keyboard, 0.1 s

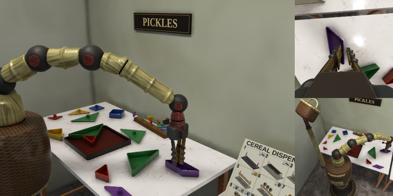R 127 682 1164, 0 100 1, -78 0 -63, 20. Base. Camera 757, 0 31 95, 100 1 0

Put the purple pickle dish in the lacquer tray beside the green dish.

> a1 f5 w1
